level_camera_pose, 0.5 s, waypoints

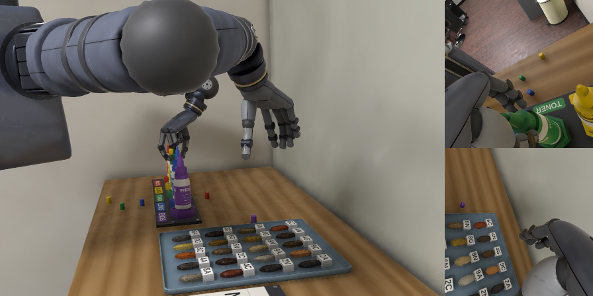R 68 158 856, 0 100 0, 57 0 82, 96, tips 15 -12 123, 21 106 124, 4 106 125, -13 107 122, -28 104 102. L -150 261 1347, 0 100 0, 91 0 41, 30, tips 21 -24 125, 24 -72 126, 6 -67 125, -10 -43 56, -22 -42 51. Base. Camera 395, -1 18 98, 100 5 0
R517540464500600500557500582096t500500500i500500500m500500500r500500500l500500500 L462565587500600500591500541030t500500500i500500500m500500500r500500500l500500500 B500500500

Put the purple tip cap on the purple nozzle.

L470558583500600500554500584045t495507500i500494500m500490501r500504508l501502508
